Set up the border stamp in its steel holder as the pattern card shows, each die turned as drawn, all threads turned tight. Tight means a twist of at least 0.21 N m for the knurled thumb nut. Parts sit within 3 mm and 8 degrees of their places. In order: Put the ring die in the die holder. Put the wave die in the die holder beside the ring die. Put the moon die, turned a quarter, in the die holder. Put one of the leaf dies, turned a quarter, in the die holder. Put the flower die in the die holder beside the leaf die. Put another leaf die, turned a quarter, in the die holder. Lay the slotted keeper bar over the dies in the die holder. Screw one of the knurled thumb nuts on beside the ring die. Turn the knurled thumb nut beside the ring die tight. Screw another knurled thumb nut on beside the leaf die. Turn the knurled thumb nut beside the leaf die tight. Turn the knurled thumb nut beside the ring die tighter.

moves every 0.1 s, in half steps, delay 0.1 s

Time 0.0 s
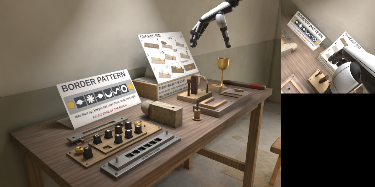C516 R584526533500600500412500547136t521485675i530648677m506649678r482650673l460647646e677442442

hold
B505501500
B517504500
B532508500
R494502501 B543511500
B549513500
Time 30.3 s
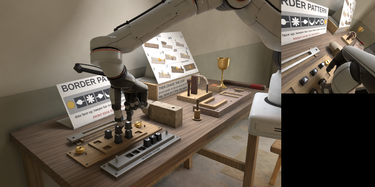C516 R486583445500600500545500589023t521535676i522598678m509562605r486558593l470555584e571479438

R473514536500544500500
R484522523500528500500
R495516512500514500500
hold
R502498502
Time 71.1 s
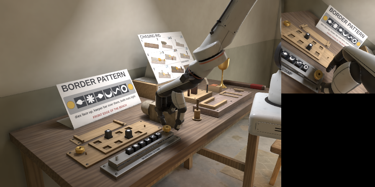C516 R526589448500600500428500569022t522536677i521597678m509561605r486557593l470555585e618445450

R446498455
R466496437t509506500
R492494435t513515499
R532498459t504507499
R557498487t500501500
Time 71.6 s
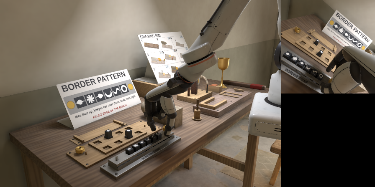C516 R518589435501600501428500569021t523537677i521597678m509561605r486557593l470555585e609448445

R564498522
R556500547t498498500
R540504568
R510500565i500488498
R470498543i501496499
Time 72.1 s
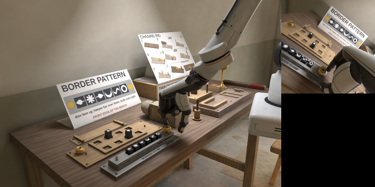C516 R530589443500600500428500569023t522536677i521599679m509561605r486557593l470555585e619445449

R446500515i500499500
R438500480
R446498455
R466496437t509506500
R492496435t512514500
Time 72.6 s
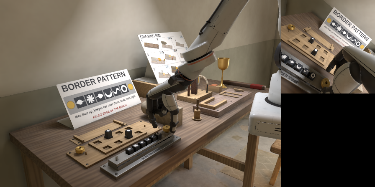C516 R518589442501600500428501569032t516526677i521597678m509561605r486557593l470555585e611448448

R532500459
R557498489t500501500
R564498522t498499500
R556498547
R540504568t499499500
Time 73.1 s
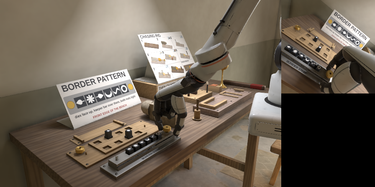C516 R526588436499600500428499569025t522537677i522604679m509561605r486557593l470555585e615446446

R508500563i500488498
R470498542i500497499
R446498517i500499500
R439500482i500501500
R446500455
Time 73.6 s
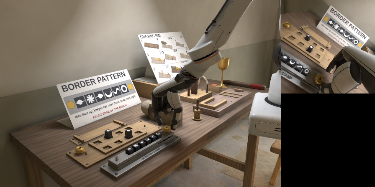C516 R523589448501600500428501569025t517533677i522597678m509561605r486557593l470555585e615446450

R466496437t510505500
R492496435t514514499
R532500459t504507499
R557498487t500501500
R564498522t498499500
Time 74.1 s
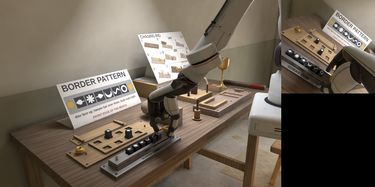C516 R522589435500600501428500570021t524537676i522597678m509561605r486557593l470555585e611448444

R556498549
R540504568i499492499
R508502563i499488498
R470500543i499496500
R444498517i499500500
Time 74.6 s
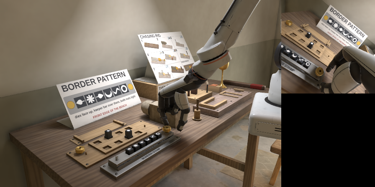C516 R530589446500600500428500569022t522536676i522597678m509561605r486557593l470555585e619445450

R437498482i500501500
R446498455
R466496435t509506500
R492496433t513514500
R532500461
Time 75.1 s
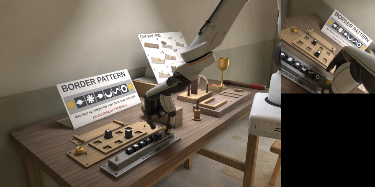C516 R517589440501600500428501569027t519531677i521597678m509561605r486557593l470555585e610448446

R555498489t500501500
R564496522t498499500
R556498547
R540504568t499499500i499492499
R512502563i500488499
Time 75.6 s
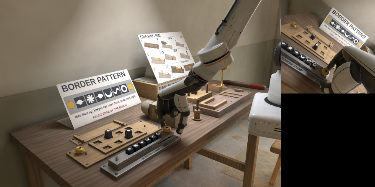C516 R530589442500600500428500569024t522536677i521602678m509561605r486557593l470555585e618445448

R497498538i500497500
R499498514
hold
hold
R472498503
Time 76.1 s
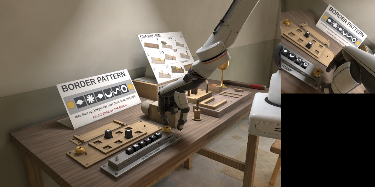C516 R530589448500600500428500569022t521536677i522597678m509561605r486557593l470555585e619445451

R444498503
R438500480
R448498455
R466496437t509507500
R492496435t513514499
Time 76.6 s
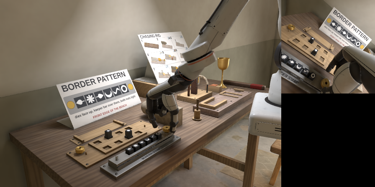C516 R518589442501600500428501569032t516526677i522597678m509561605r486557593l470555585e611448448

R534500459t504506499
R557498487t500501500
R564498522t498499500
R556498549
R542504570t499499500
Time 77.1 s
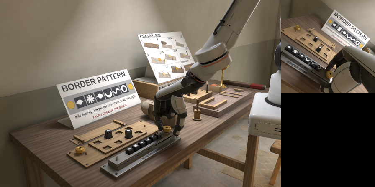C516 R527588437499600500427499569027t522537676i522607679m509561605r486557593l470555585e615446446

R510500565i499488498
R470498542i500497499
R444500515i500499500
R440500480502500500500
R446498455
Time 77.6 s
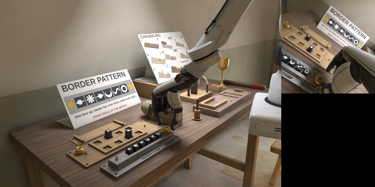C516 R523589448501600500428501569026t517532677i522597678m509561605r486557593l470555585e615446450

R465496439t509507500
R494496437t512515499
R534498461t504506499
R558498485t500501500
R562498520t498498500
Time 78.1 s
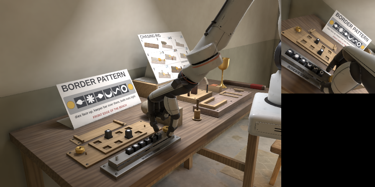C516 R522589435500600501428499569020t524538676i522597678m509561605r486557593l470555585e611448444

R556498549
R540504570
R510502565i499488498
R470498543i500497499
R446498515
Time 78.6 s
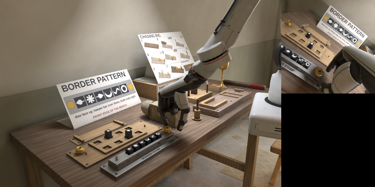C516 R529589448500600500428500569022t522536676i521597678m509561605r486557593l470555585e619445450

R440500480i500501500
R446498453
R466496437t509506500
R492496437t512515500
R532500459t503506500
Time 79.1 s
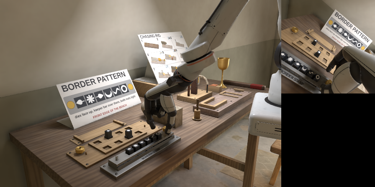C516 R517589438501600501428500569024t521534677i522597678m509561605r486557593l470555585e610448446

R558498485t500501500
R564498522t498498500
R558498549
R540504570i499493499
R512500563i500488499
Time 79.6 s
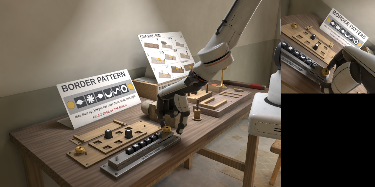C516 R530589442500600501428499569025t522536677i521603678m509561605r486557593l470555585e618445448

R498498540i500496500
Ri500499500
Ri500501500
hold
R496500502
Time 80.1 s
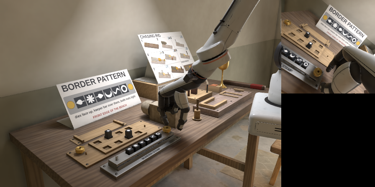C516 R530589448500600500428500569022t522536677i522597678m509561605r486557593l470555585e620445451

R471500505
R447498503
R440498480
R448498455
R466496437t509507500
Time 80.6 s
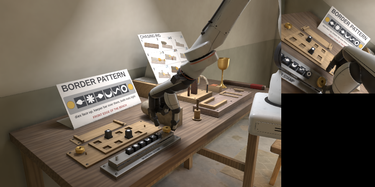C516 R520589446501600500428501569032t511526677i522597678m509561605r486557593l470555585e613447449

R488496437t513515499
R505500462t504507499
Rt500501500
Rt498499500
Rt498498500
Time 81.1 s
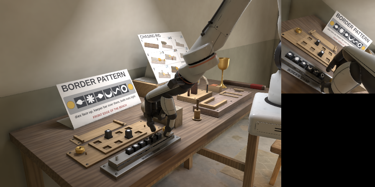C516 R517589435500600501428500569021t523537676i522597678m509561605r486557593l470555585e609449444

R502494500t499496500i499503500
R498476500t500494500i500505500
R490460499500502500500
R459464492500508500500i500502500
R423482485500514500500
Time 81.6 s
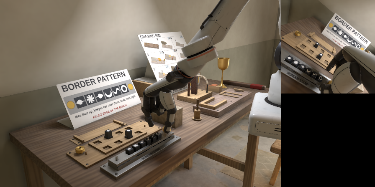C516 R515583435500600500429500570030t521531676i522602678m509562605r486557593l470555585e611448445

R399496481500520498500
R389500480500524500500
R387498480500526502500
R391498480500526502500
R397498481500524502500
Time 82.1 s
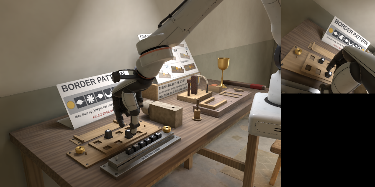C516 R490582429501600500444501583030t522531676i522602678m509562605r486557593l470555585e591460438

R405498481500522502500
R415498482500520504500
R423500485500516504500
R431500488500514504500
R441506489500512504500
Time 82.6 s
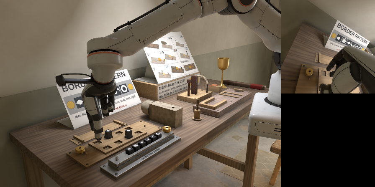C516 R462583423502600500463501593030t522531676i522602678m509562605r486557593l470555585e571483431

R447514491500510504500
R457522492500508502500
R474528496500506502500
R490528499
R496512502
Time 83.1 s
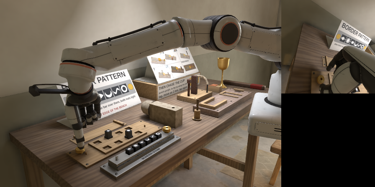C516 R451588421502600500472501596030t522531676i522602678m509562605r486557593l470555585e560508428

hold
R502496500500500502500
hold
hold
hold
hold
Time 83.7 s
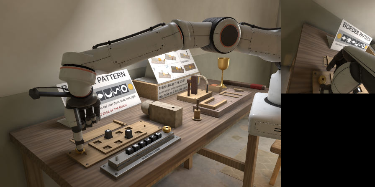C516 R450590421501600500472500596030t522531676i522602678m509562605r486557593l470555585e560510428

R504496500
R504494500
hold
hold
R502508502t500501500i500499500
R502516500t500505500i500495500
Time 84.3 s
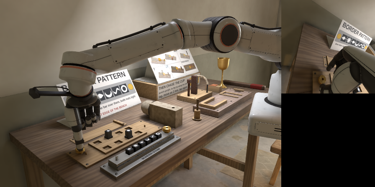C516 R451590421501600500472500596030t522531676i522602678m509562605r486557593l470555585e560509428

R502518500
R502512500i499495500
R504512500t499503500i499495500
R504510500t499503500i499495500
R504506498t500503500i500494500
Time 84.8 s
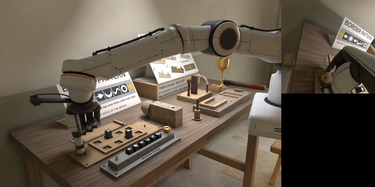C516 R450595421501600500472500596021t521536676i521596678m509561605r486557593l470555585e560512428

R504502498t500504500i500494500
Rt500504500i500494500
Rt500504500i500494500
Rt500498500i501493500
Rt501505499i501493498m500500499r500500499l500500499
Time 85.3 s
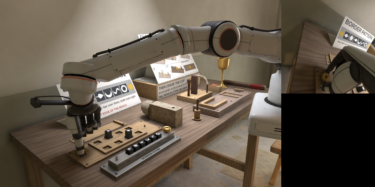C516 R451596420501600500472500596014t521540677i522589679m509561605r486557593l470555585e560512427

Rt501513497i502488496m500500496r500500496l500500496
Rt502521495i502485494m500500495l501500496
R502494500m500500495r500500496l501501496
R504476500t502520495i503483495m500500495r500500496l501501496
R506454499500496502500m500500496r500500496
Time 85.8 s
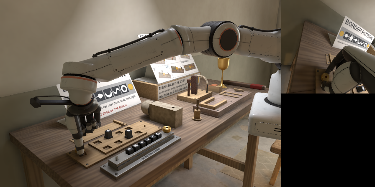C516 R451595420501600500472500596012t521541676i522586678m509562600r486557589l470556580e560512427

R519446490500488502500t501517495i502484495m500500496r500501496l500501497
R536450479500482500500t501518495i502482494m500500496r499501496l500501497
R549460470500478500500m500500496r499501496l500501497
R560476463500474500500t502518495i503482494m500500496r499501496l500501497
R566490460500470498500m500500496l500501497
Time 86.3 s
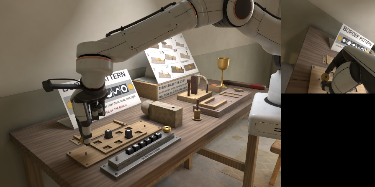C516 R459584415500600500457500590012t521542676i522587678m509562594r486558582l470558575e567492427

R572494456500468498500
R574494454500468500500m500501497r500502499l500501499
R570496456500472500500
R560498463500478498500
R545504474498484498500m500501500r499502499
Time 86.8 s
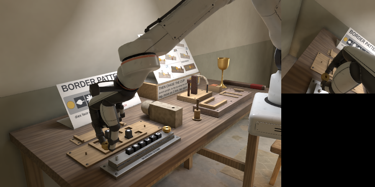C516 R477583403500600501433499574012t521542676i522587678m509563589r486560580l469559573e582471427

R532508483498490498500
R519506492
hold
R502498500500500500500
hold
hold
